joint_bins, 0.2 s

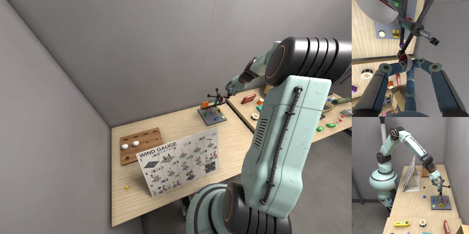R joints 36 34 86 23 35 -32, 556 -346 253, 41 -8 -91, 86 -31 42, 3, tips 0 -8 146, 9 5 145, -9 5 146. Torso joints 305. Base. Camera 43 189 771, 60 -17 -78, -27 -96 0

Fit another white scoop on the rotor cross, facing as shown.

124 122 139 111 116 167 0 128 128 128 128 128 128 128 128 128 128 128 128 128
